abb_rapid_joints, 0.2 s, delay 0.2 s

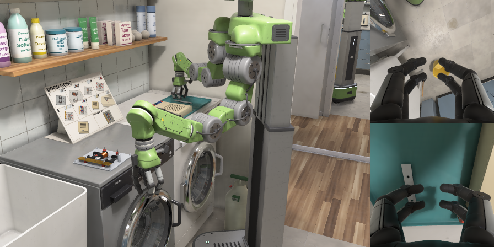R joints 74 32 44 24 136 124 7, 237 -742 892, -1 0 -100, 56 83 0, 28, tips 18 -22 130, 18 22 131, -18 22 131, -18 -22 130. L joints 38 10 60 49 69 -164 -23, 450 512 950, -5 6 -100, -55 83 8, 24, tips 18 20 147, 18 -20 146, -18 -20 146, -18 20 146. Torso joints 693. Base. Camera 443 1611 1573, -10 -94 -34, -99 10 0
T_ROB_R: MoveAbsJ [73.8,31.9,43.8,23.9,136.1,124.2,6.9], vmax, fine, tool0;
T_ROB_R: g_MoveTo 28.1;
T_ROB_R: Set_thumb [18.4,-22.3,130.3];
T_ROB_R: Set_index [18.4,21.8,131.0];
T_ROB_R: Set_middle [-18.4,21.6,130.7];
T_ROB_R: Set_ring [-18.4,-22.4,130.2];
T_ROB_L: MoveAbsJ [38.3,9.6,59.7,49.0,69.1,-163.8,-22.9], vmax, fine, tool0;
T_ROB_L: g_MoveTo 23.9;
T_ROB_L: Set_thumb [18.4,19.9,146.5];
T_ROB_L: Set_index [18.4,-20.0,146.5];
T_ROB_L: Set_middle [-18.4,-19.8,146.4];
T_ROB_L: Set_ring [-18.4,19.8,146.4];
Set_torso [693.2];
Set_base [0.0,0.0,0.0];

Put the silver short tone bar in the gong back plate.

T_ROB_R: MoveAbsJ [77.1,49.9,23.9,19.0,142.6,113.1,10.5], vmax, fine, tool0;
T_ROB_R: g_MoveTo 27.8;
T_ROB_R: Set_thumb [18.4,-22.4,130.3];
T_ROB_R: Set_index [18.4,21.9,130.9];
T_ROB_R: Set_middle [-18.4,21.7,130.6];
T_ROB_R: Set_ring [-18.4,-22.5,130.2];
T_ROB_L: MoveAbsJ [38.2,9.7,59.6,49.1,69.0,-163.8,-22.9], vmax, fine, tool0;
T_ROB_L: g_MoveTo 23.3;
T_ROB_L: Set_thumb [18.4,19.7,146.5];
T_ROB_L: Set_index [18.4,-19.6,146.6];
T_ROB_L: Set_middle [-18.4,-19.6,146.6];
T_ROB_L: Set_ring [-18.4,19.6,146.6];
Set_base [0.0,0.1,0.0];
